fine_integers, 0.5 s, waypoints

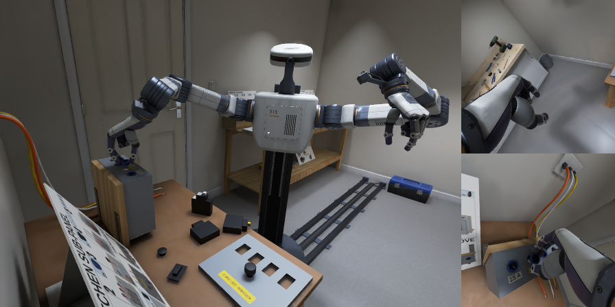R 668 -436 247, 0 0 -100, 23 -97 0, 21, tips 15 27 124, 24 63 125, 6 63 125, -10 41 59, -22 41 53. L 500 330 339, 0 0 -100, -87 -50 0, 26, tips 15 -19 125, 15 -75 125, 6 -43 74, -10 -40 66, -22 -39 59. Base. Camera 1222 20 497, -92 -22 -32, -25 97 4
66836,-43552,24743,31181,3559,-21,2084,1523,2704,12444,2356,6314,12526,576,6262,12513,-965,4103,5882,-2151,4081,5311,49967,32967,33915,-27200,15687,2,2555,1483,-1861,12461,1523,-7482,12520,607,-4349,7406,-1029,-3963,6578,-2189,-3930,5913,0,0,0

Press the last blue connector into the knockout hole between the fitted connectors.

66887,-43612,23218,31182,3552,-21,601,1423,3304,12244,2284,6032,12436,676,6062,12413,-970,4116,5872,-2124,4084,5299,49961,32981,33909,-27201,15688,2,2581,1505,-1842,12459,1518,-7464,12517,582,-4383,7375,-1033,-3973,6588,-2165,-3921,5909,5,2,1
